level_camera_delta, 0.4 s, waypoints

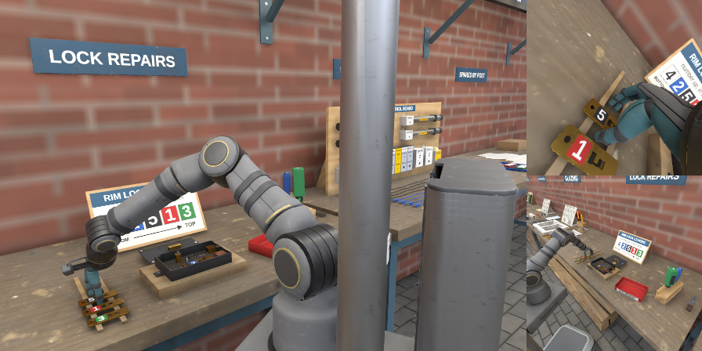R -426 457 810, 1 100 0, -60 1 80, 49, tips 13 6 105, 20 67 106, 6 67 106. Base. Camera 1352, -1 20 98, 100 3 0

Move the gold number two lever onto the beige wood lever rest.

R508466504500500500496t500505500i500501500m500501500 B500500500
